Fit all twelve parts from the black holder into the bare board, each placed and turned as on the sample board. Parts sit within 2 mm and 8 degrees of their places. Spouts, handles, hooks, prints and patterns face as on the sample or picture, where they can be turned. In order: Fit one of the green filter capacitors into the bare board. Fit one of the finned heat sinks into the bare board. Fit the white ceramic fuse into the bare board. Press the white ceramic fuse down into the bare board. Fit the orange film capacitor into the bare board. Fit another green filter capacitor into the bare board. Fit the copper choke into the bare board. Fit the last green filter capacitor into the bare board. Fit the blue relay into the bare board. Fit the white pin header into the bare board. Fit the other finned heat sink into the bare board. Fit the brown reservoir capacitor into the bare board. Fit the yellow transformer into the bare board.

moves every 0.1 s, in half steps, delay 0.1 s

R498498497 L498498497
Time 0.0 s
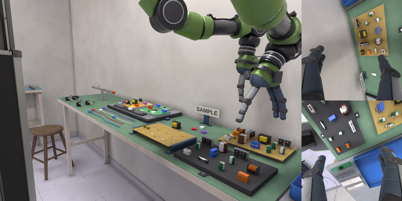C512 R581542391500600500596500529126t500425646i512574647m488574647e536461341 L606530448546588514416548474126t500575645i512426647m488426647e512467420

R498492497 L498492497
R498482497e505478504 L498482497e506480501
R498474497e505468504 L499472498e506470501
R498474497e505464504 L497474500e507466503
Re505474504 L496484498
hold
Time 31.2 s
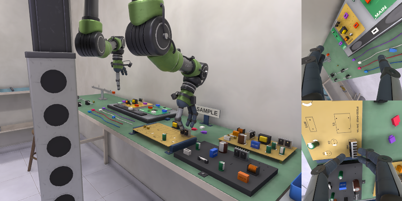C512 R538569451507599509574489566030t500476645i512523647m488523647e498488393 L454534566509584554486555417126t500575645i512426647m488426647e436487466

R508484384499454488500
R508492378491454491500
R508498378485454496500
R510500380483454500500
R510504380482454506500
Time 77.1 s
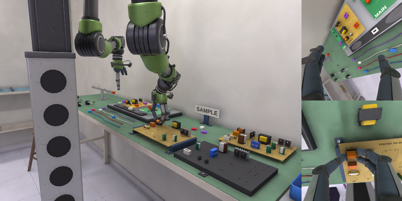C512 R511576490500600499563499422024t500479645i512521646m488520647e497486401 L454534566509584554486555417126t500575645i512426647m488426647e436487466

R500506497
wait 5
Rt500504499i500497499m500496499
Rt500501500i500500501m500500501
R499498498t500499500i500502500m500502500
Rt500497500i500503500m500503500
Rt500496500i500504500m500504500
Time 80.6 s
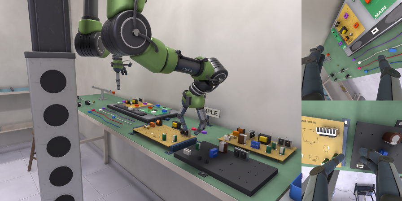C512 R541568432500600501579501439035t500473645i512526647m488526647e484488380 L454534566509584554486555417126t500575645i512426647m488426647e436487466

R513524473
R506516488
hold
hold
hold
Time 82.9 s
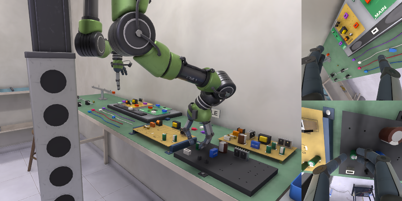C512 R544578426500600500580501439023t500479646i512520647m488520647e487488382 L454534566509584554486555417126t500575645i512426647m488426647e436487466

Rt500506500i500495500m500494500
Rt500506500i500494500m500494500
Rt500506500i500494500m500494500
Rt500506500i500494500m500494500
Rt500503499i500498499m500497499
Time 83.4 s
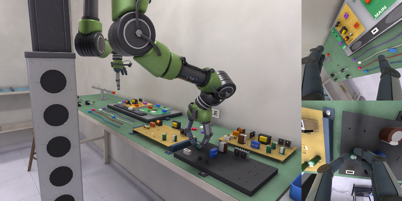C512 R544578426500600500580501439008t500487647i512513648m488512648e487488382 L454534566509584554486555417126t500575645i512426647m488426647e436487466

Rt500506497i500496498m500495497
Rt500509495i500494496m500493496
Ri500493496m500492496
R500496500i500493497
R497486500
R491472509499500498500
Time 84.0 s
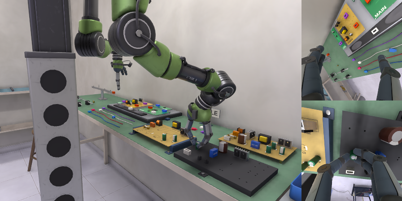C512 R544578426500600500580501439006t500489645i512512646m488511647e487488382 L454534566509584554486555417126t500575645i512426647m488426647e436487466

R479458522
R461456545
R439462569499498498500
R425476588498498497500
R417490597498498497500
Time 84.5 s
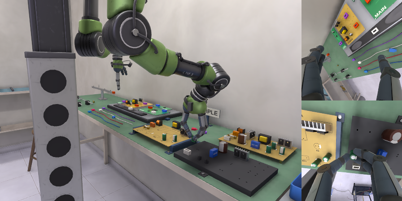C512 R540572432501600499580499440006t500489645i512512646m488511647e484488380 L454534566509584554486555418126t500575645i512426647m488426647e436487466

R421502592
R433510578
R450516558500500500500
R468518535
R483518517
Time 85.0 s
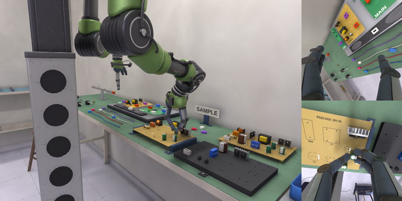C512 R526572449502600497580496440006t500489645i512512646m488511647e485488377 L454534566509584554486555417126t500575645i512426647m488426647e436487466

R492512506
R497508502
hold
hold
hold
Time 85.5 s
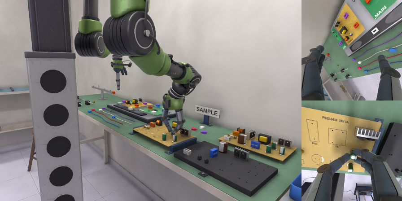C512 R524574451502600497580497440006t500489645i512512646m488511647e486488378 L454534566509584554486555417126t500575645i512426647m488426647e436487466

R500502497502496499500
R500504497502492499500
R499506496500492500500
R499506496500494500500
R499506496
R499506498
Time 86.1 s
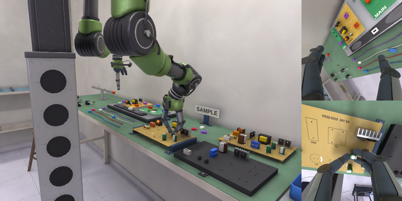C512 R524575451502600498582497443006t500489645i512512646m488511647e487488379 L454534566509584554486555417126t500575645i512426647m488426647e436487466

R500506500
R500506500
hold
R499502498
hold
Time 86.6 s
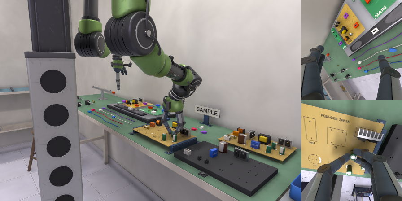C512 R524577451503600498583497444006t500489645i512512646m488511647e487488379 L454534566509584554486555417126t500575645i512426647m488426647e436487466

hold
Rt500504499i500497499m500496499
Rt500499500i500499500m500499500
Rt500498500i500502500m500502500
Rt500497500i500503500m500503500
Rt500497500i500504500m500504500
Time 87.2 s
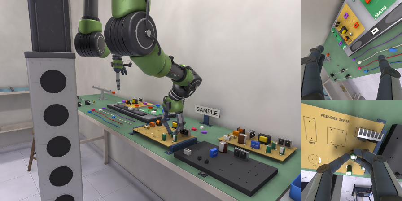C512 R524577451503600498583497444009t500487645i512513647m488513647e487488379 L454534566509584554486555417126t500575645i512426647m488426647e436487466

Rt500494500i500507500m500507500
hold
R499498498t500496500i500502500m500504500
Rm500501500
hold
hold
